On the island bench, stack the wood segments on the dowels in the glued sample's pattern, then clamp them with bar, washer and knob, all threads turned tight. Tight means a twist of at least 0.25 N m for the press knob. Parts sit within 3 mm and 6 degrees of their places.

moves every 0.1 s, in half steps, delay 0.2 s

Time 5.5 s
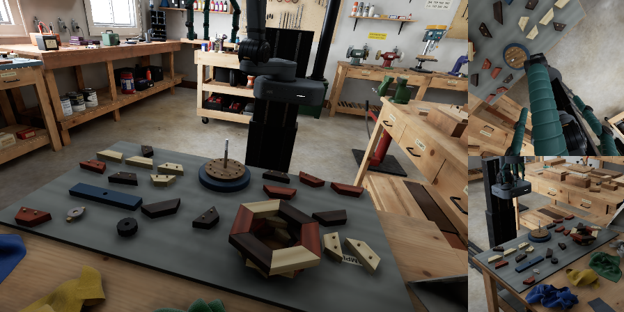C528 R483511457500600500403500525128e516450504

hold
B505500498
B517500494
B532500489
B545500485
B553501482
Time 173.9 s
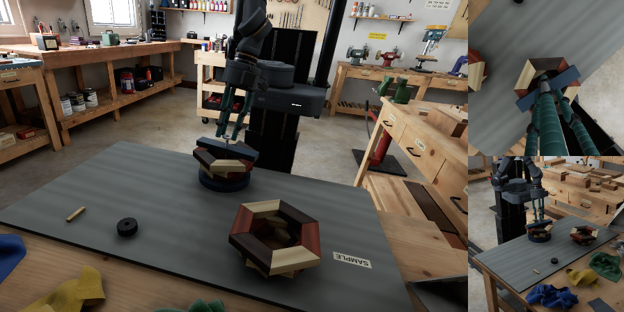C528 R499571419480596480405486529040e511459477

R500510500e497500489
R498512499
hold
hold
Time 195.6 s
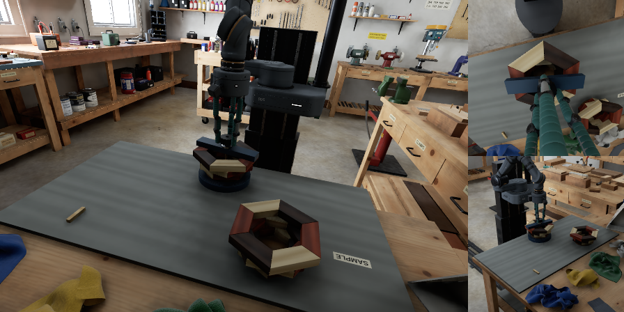C528 R501576421500600500599500517041e505466468

R501500498500462500500
R501500498500424500500
R500500500500402500500
R500500500500392500500
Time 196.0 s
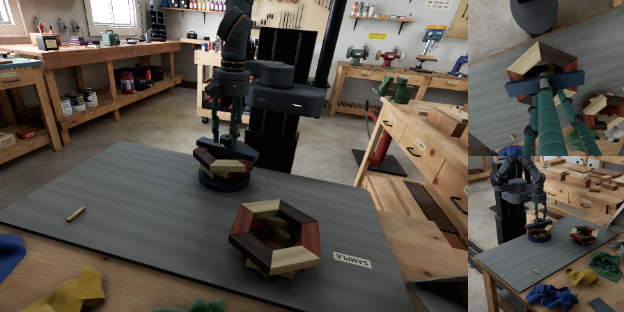C528 R501576421500600500598500521052e505466469

R500500500500392500500
R500500500500392500500e500498500
R500500500500392500500
R501500503500392500500
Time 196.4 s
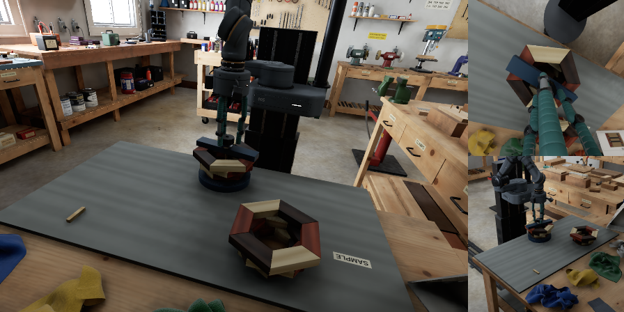C528 R501576421500600500552500585052e504464467

R500500500500392500500
R498500499500392500500
R500500500500392500500
R500500500500392500500
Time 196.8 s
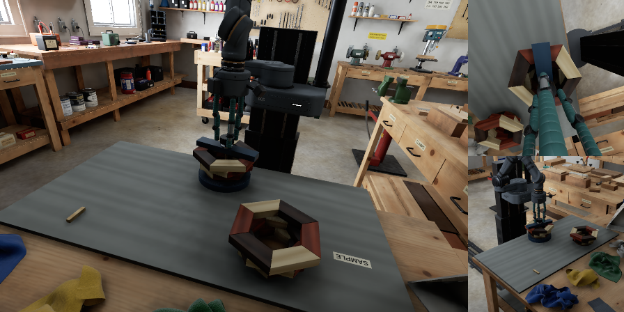C528 R501576421500600500473500596052e504463467

R500500500500392500500e499504497
R500500500500392500500
R501500503500392500500
R500500500500392500500
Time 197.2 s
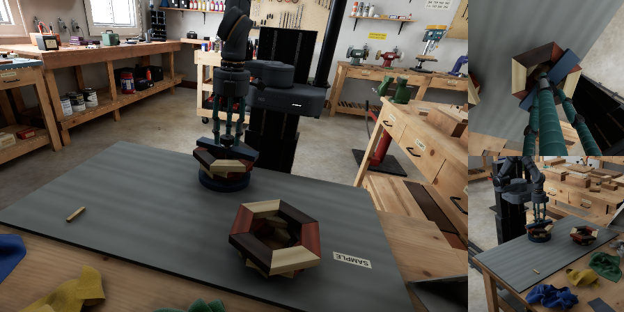C528 R501576421500600500411500546052e504463466

R499502497502392501500
R500500500502392501500
R500500500500392500500
R500500500500392500500
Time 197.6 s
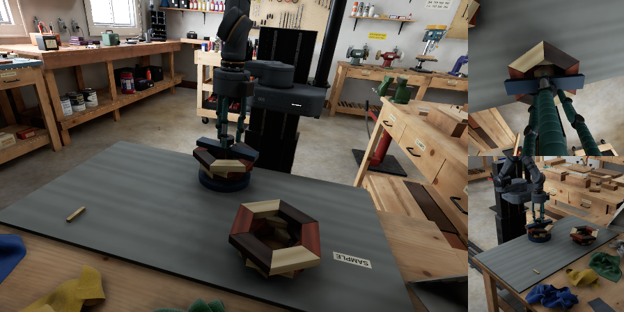C528 R501576421500600500406500466052e503462465

R500500500500392500500e501500503
R500500500500392500500
R500500500500392500500
R500500500500392500500
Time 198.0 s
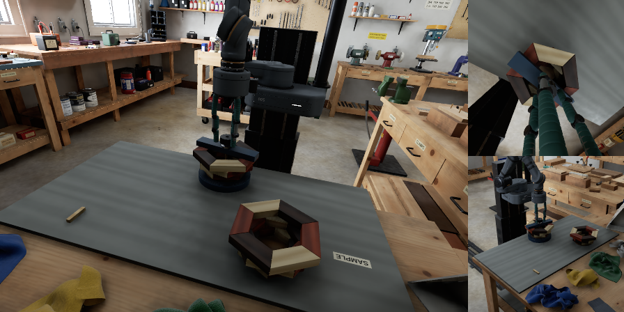C528 R501576421500600500460500408052e503461465

R500500500500394500500
R500500500499412502500
R500500500500436500482
R500500500500462500500
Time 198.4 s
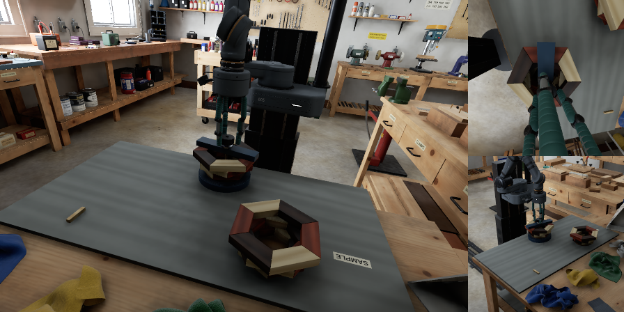C528 R501576421501600500538500407052e503460464

R500502500500480500500
hold
R500500500
hold
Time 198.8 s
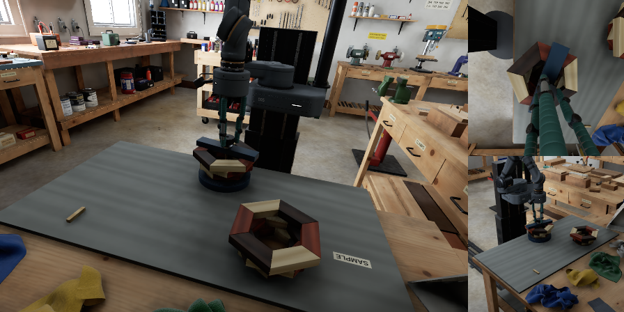C528 R501576421500600500560500420042e503460464

R500500500500500500492
hold
hold
R500502500500516500500
R500502500500538500500
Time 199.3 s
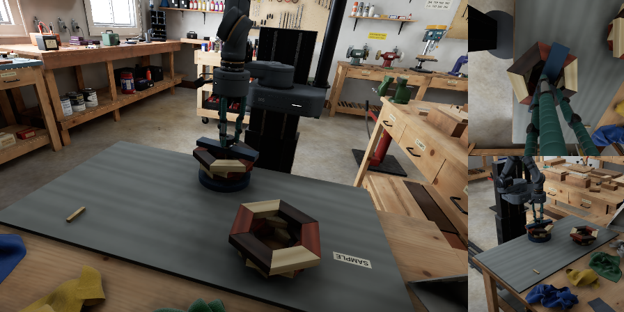C528 R501576421500600500561500420041e503460464

R500502500500566500500
R500502500500590500500
R500502500500600500500
R500502500500602500500
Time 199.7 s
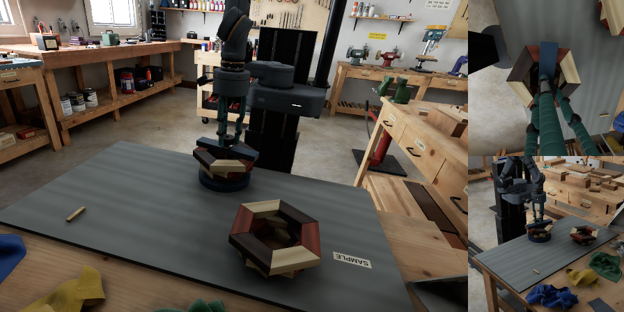C528 R501576421500600500528500404041e503460464

R500502500500602500500
R500502500501604498500
R500502500501604498500
R500502500500602500500
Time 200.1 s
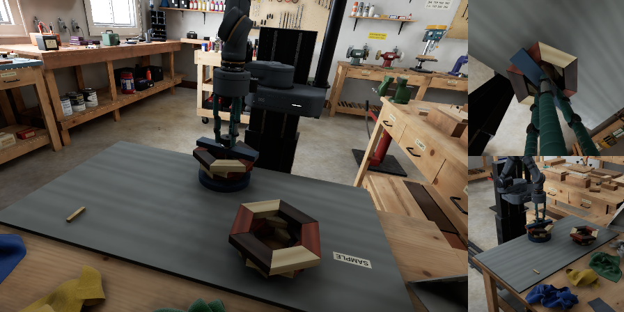C528 R501576421500600500453500412041e503460464

R500502500500602500500
R502502501501602498500
R502502501501602498500
R502500501500602500500
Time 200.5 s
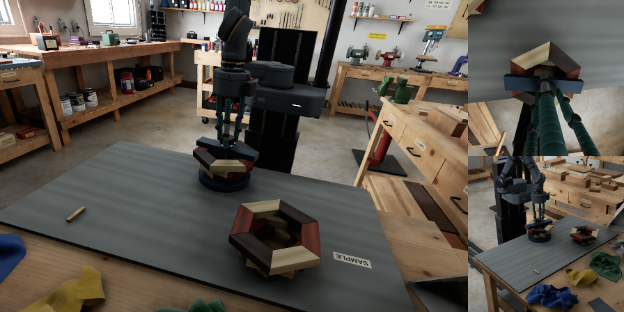C528 R501576421500600500405500470041e503460463

R502500501500602500500
R502500501499602497500
R502500501500604500500
R502500501500602500500
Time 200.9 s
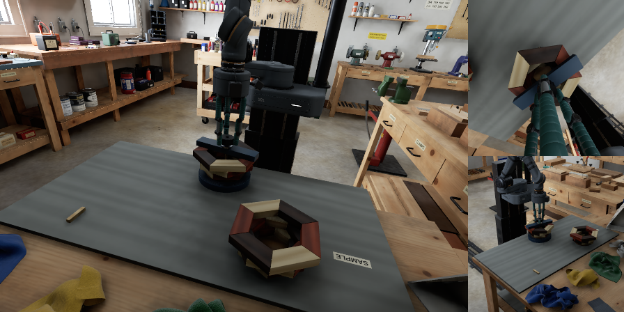C528 R501576421500600500411500545041e503460463

R502500501500602500500
R502500501500602500500
R500500500498602499500
R500500500498602499500
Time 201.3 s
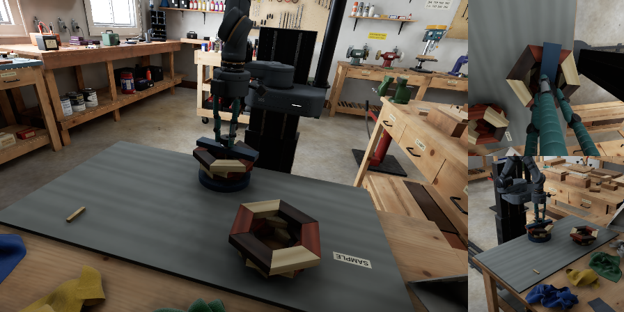C528 R501576421500600500468500595041e503460463

R500500500500602500500
R501500498500602500500
R501500498500602500500e511542535
R501500498500602500500
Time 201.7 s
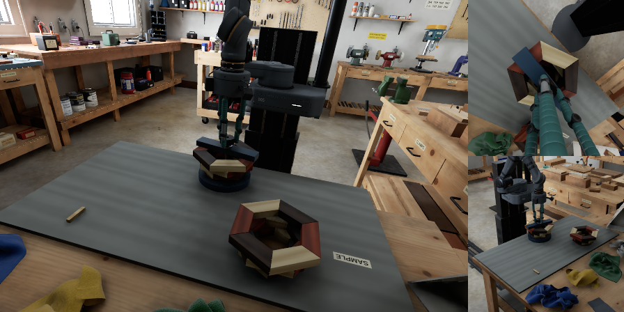C528 R501576421500600500543500590041e503460463

R500500500497612501500
R500500500497606501500
R501500498500584500500
R501500498500558500511
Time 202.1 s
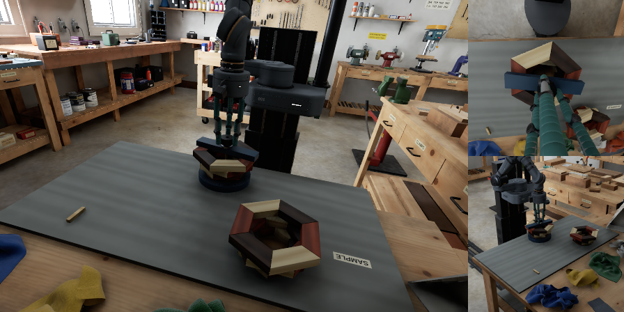C528 R501576421500600500594499535041e505466468

R501500498500510500500
R500500500500462500500
R500500500500424500500
R500500500500400500500
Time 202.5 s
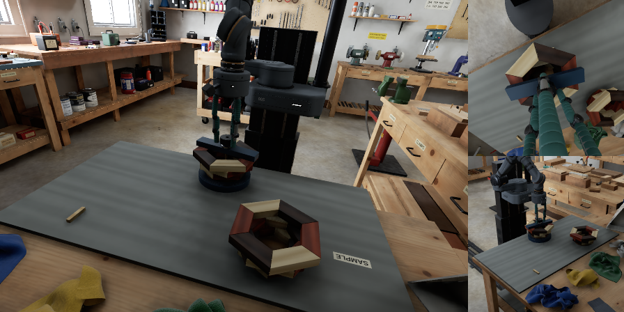C528 R501576421501600500600499509052e505466468

R500500500499392502500
R500500500500392500500
R500500500500392500500e499502497
R500500500500390500500
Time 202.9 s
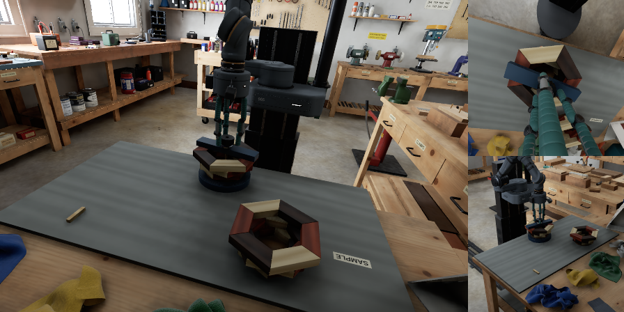C528 R501576421500600500568500574052e504465468

R499500502500392500500
R500500500500392500500
R500500500500392500500
R500500500500392500500
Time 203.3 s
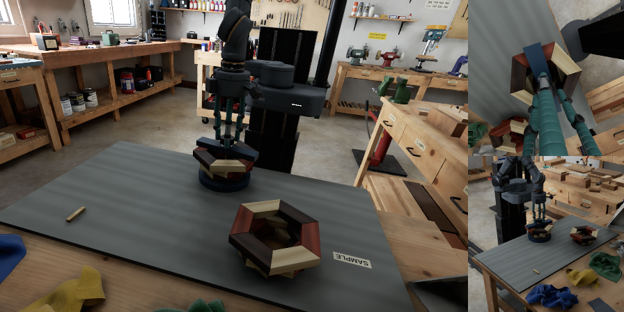C528 R501576421500600500492500600052e504464467

R500500500500392500500
R500500500500390500500
R500500500500390500500e500502500
R500500500500392500500
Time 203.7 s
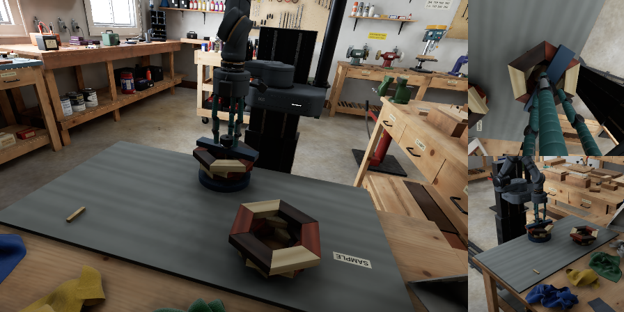C528 R501576421500600500421500562052e504462466

R500500500500392500500
R500500500500392500500
R500500500502392501500
R500500500500392500500
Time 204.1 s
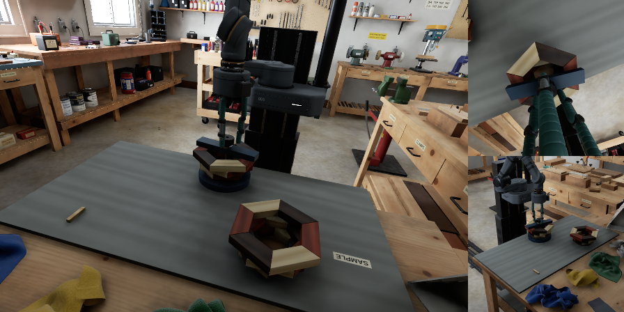C528 R501576421501600500401501484052e503462465

R500500500500392500500
R500500500500392500500
R500500500500390500500e501500503
R500500500500390500500
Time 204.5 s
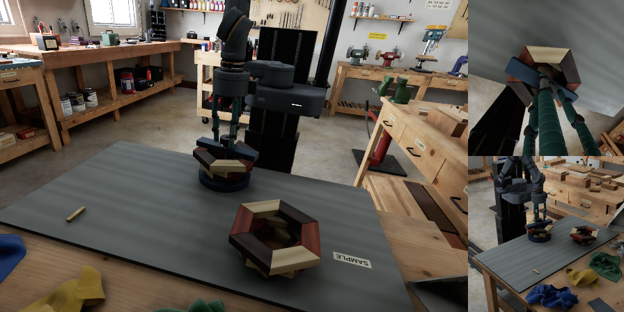C528 R501576421501600500444500417052e503461464

R500500500499392502500
R500500500499396502500
R500500500500414500500
R500500500500434500482
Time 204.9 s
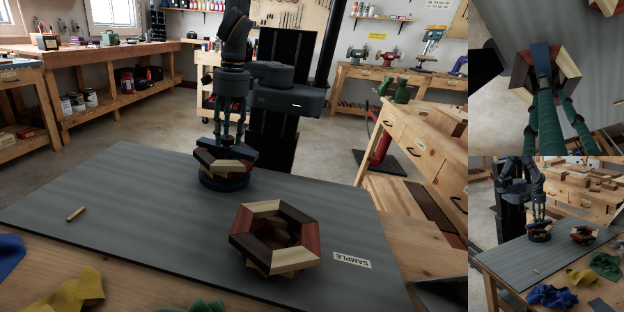C528 R501576421500600500523500403052e503461464

R500500500500460500500
R500500500500482500500
R500502500500494500500
hold
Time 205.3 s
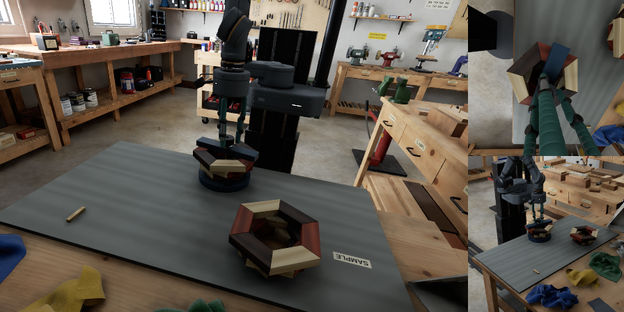C528 R501576421501600500561500421045e503460464

hold
R500502500500500500491
hold
hold
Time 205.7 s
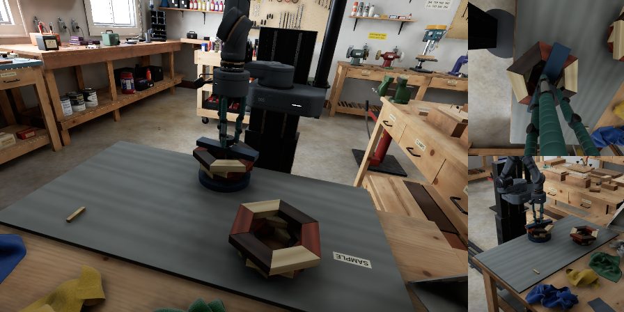C528 R501576421501600500563500422041e503460463

R500502500500516500500
R500502500500538500500
R500502500500566500500
R500502500500590500500
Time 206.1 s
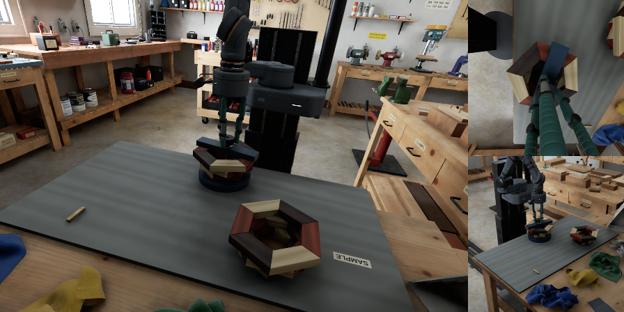C528 R501576421500600500556500417041e503460463

R500502500500602500500
R500502500500604500500
R500502500501604498500
R500502500501604498500
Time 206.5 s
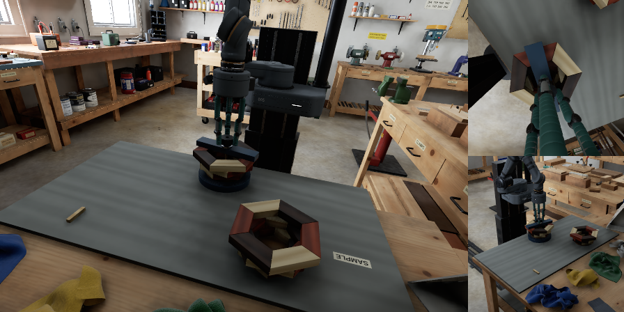C528 R501576421500600500493500400041e503460464

R500502500501604498500
R500502500501604498500
R500502500501602498500
R500502500501602498500
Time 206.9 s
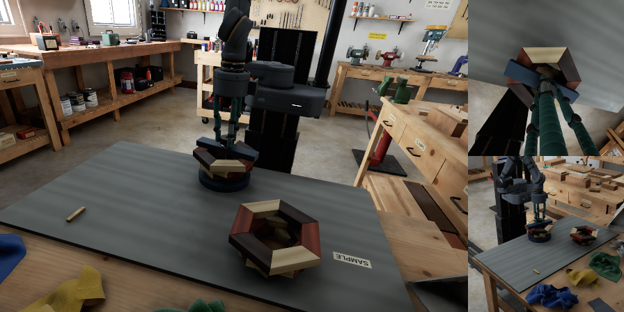C528 R501576421500600500424500435041e503460463

R500502500501604498500
R500502500501604498500
R500502500499602497500
R500502500499602497500
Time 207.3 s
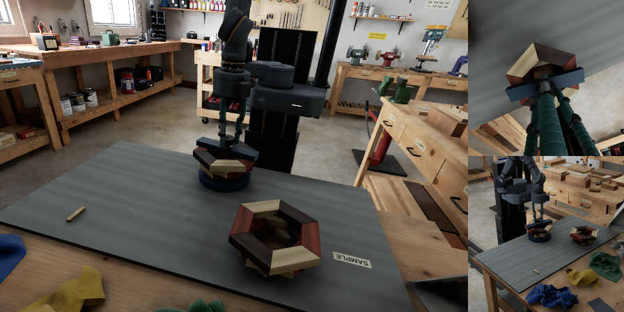C528 R501576421500600500400500507041e503460463

R500502500498604499500
R500502500498604499500
R500502500498602499500
R500502500498602499500
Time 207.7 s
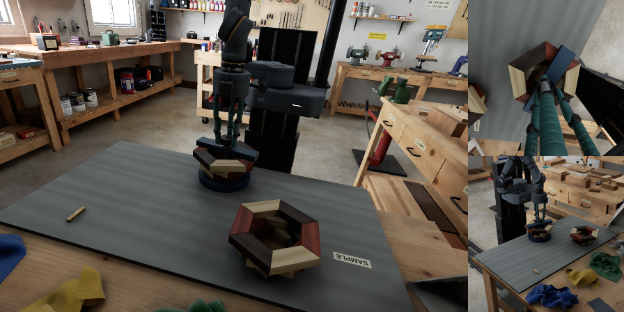C528 R501576421500600500434499575041e503460463

R500500500498604499500
R500500500498604499500
R500500500498604499500
R500500500498602499500e508538536
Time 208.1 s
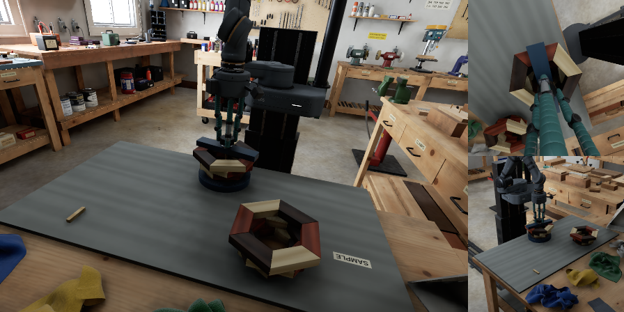C528 R501576421500600501505499600041e503460463

R500500500500602500500
R500500500497608501500
R500500500497606501500
R500500500500600500500
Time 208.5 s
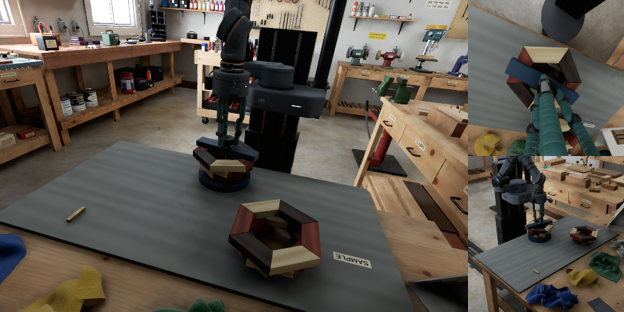C528 R501576421500600501574499568041e504465467

R501500498500584500500
R501500498500558500510
R501500498500510500500
R500500500499462502500
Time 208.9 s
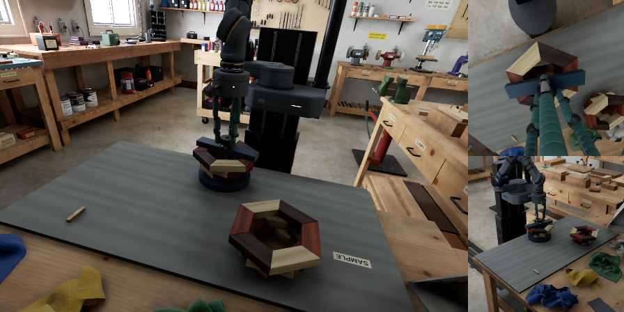C528 R501576421501600500600499506041e504466468

R500500500499424502500
R500500500500400500500e501500498
R500500500500392500500
R501500503500390500500
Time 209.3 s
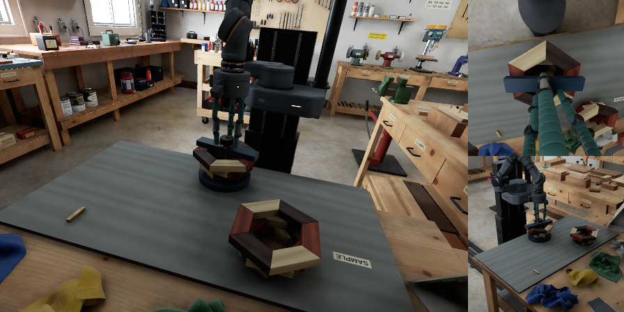C528 R501576421500600500591500541051e504465468

R500500500500390500500
R498500499500390500500
R500500500500392500500
R502500501500392500500
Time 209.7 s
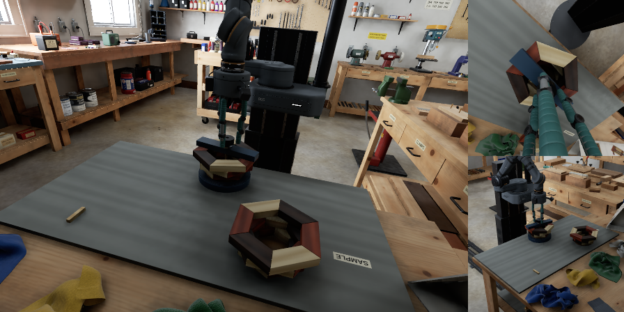C528 R501576421500600500532500595051e504464467

R500500500500392500500e499502497
R500500500500390500500
R500500500500390500500
R500500500500392500500
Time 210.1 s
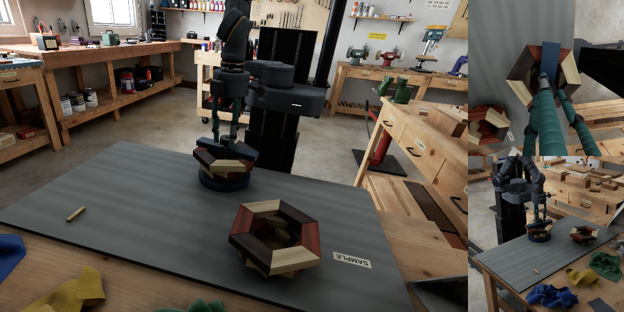C528 R501576421500600500452500588051e504463466

R500500500500392500500
R500500500500390500500
R500500500500390500500
R500500500500392500500
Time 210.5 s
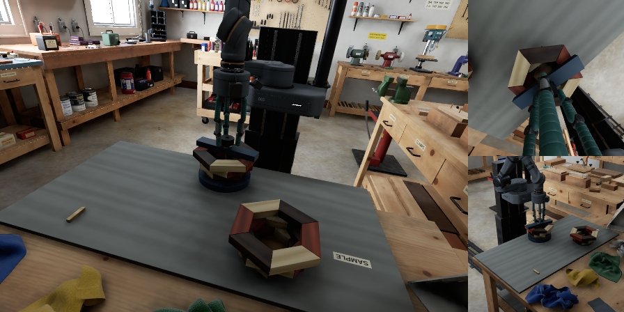C528 R501576421501600500403501523051e503462465

R500500500499392502500e502502504
R500500500499390502500
R499500502500390500500
R500500500500392500500
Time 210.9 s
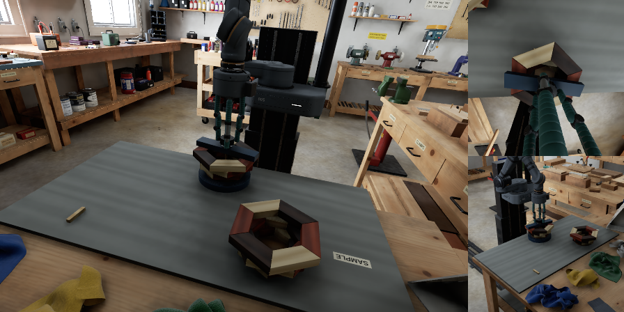C528 R501576421500600500417500444051e503462465

R499502497502392501500
R500500500502390501500
R501500503500390500500
R500500500500394500500
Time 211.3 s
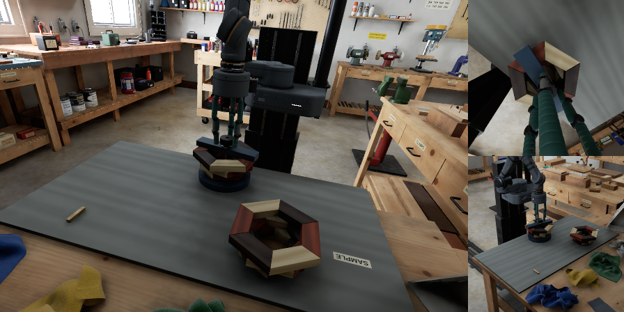C528 R501576421500600500485500401051e503461464

R500500500500412500500
R500500500500436500482
R500500500499462502500
R500500500499480502500
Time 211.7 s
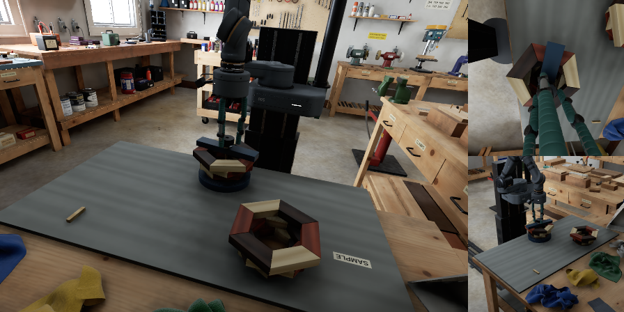C528 R501576421501600500553500416051e503460463

R500500500500492500500
hold
hold
R500502500500518500500
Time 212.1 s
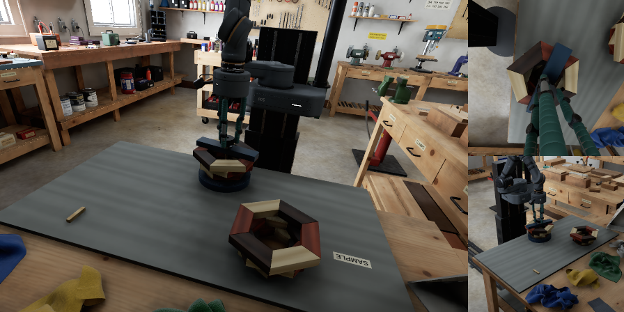C528 R501576421500600500565500424043e503460463

R500502500500538500500e500506504
R500502500500568500500
R500502500500594500500
R500502500500606500500
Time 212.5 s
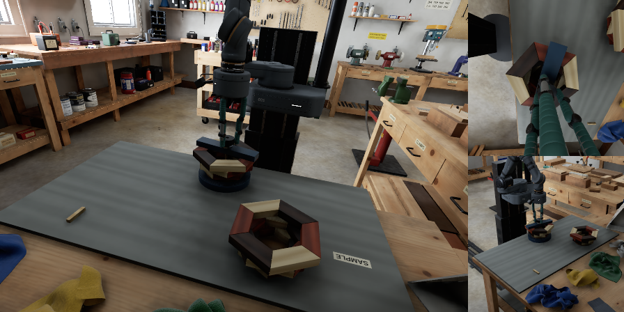C528 R501576421500600500549500413042e503460463

R500502500500610500500
R500502500500610500500
R500502500500608500500
R500502500500608500500
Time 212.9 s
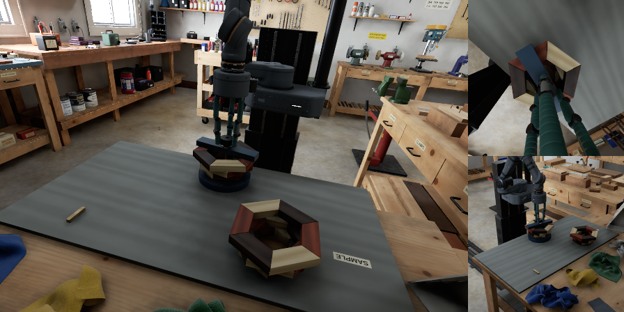C528 R501576421500600500471500404042e503461463

R500502500498608499500
R502502501498610499500
R502502501500610500500
R502502501500608500500
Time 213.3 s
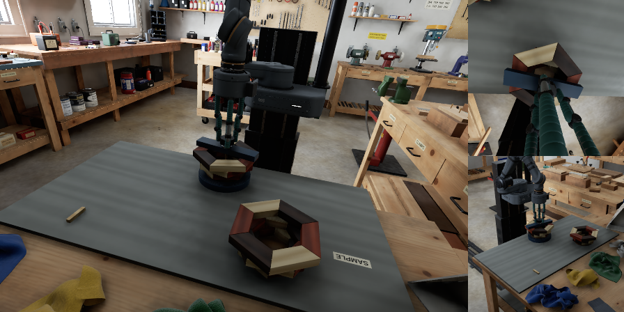C528 R501577421500600500410500456042e503461463

R502502501498608499500
R502502501500610500500
R502502501500610500500
R502500501500608500500
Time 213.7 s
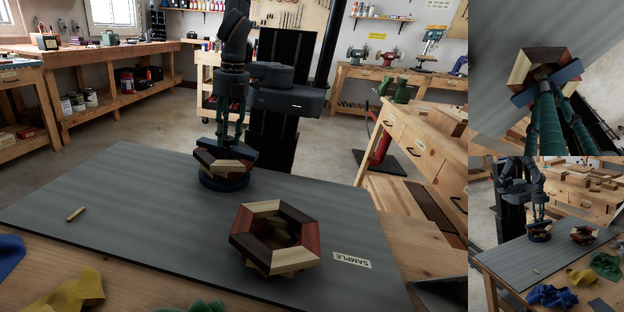C528 R501577421500600500406500535042e503461463

R500500500500608500500
R500500500500610500500
R500500500500608500500e507526523
R501500498500608500500
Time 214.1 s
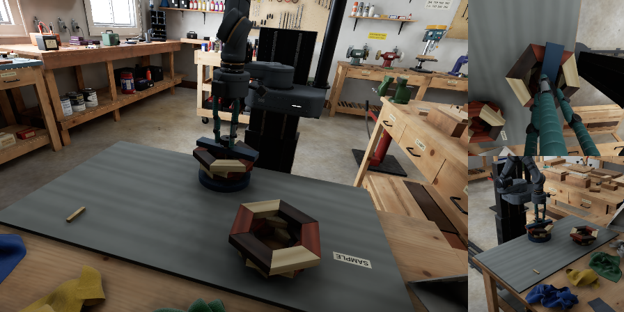C528 R501577421500600500463500593042e503461464

R502500501497610501500
R501500498500610500500
R501500498500608500500
R501500498500590500500
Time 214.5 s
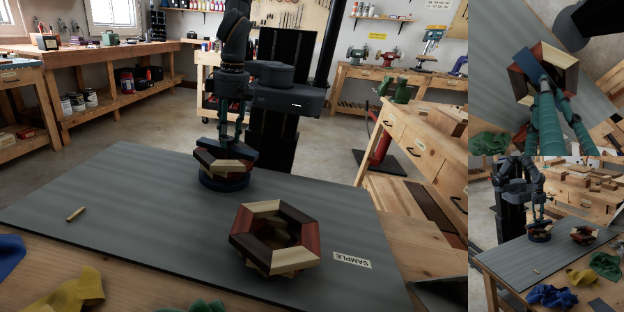C528 R501577421500600500541499591042e504465466

R501500498500570500500
R501500498500554500500e504506509
R500500500500542500500
R500500500500532500500
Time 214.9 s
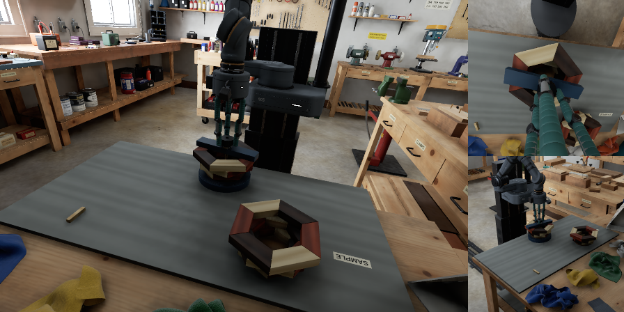C528 R501577421500600501586499551041e504465467

R501500498500524500500
R500500500500516500500
hold
hold
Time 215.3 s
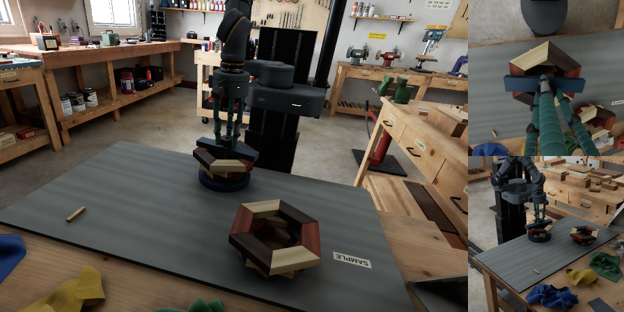C528 R501577421500600500594499535041e505466468

R500500500500502500529
R500498500500500500500
R500492500
R500484500
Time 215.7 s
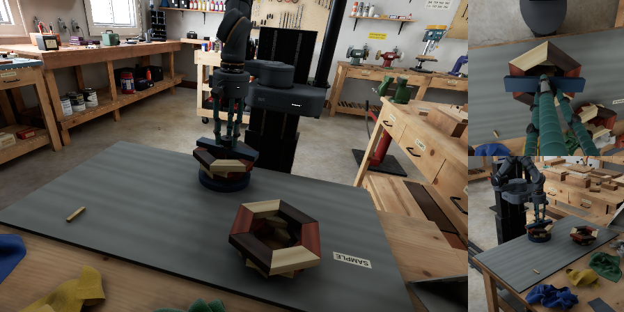C528 R501577421500600500594500535043e505466468

R500460500
R500434500500502500500
R500410500
R500398500500502500500
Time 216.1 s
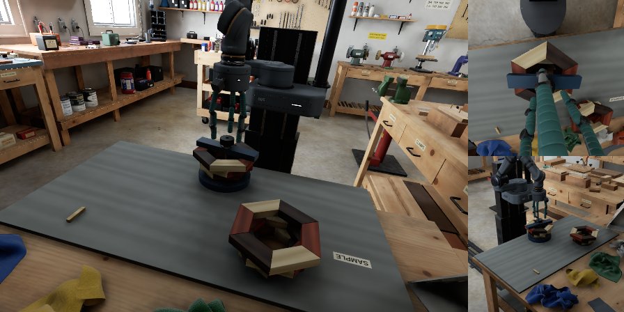C528 R501570421500600500594500534070e505464470

R500404500
R500422500
R501450498
R501476498
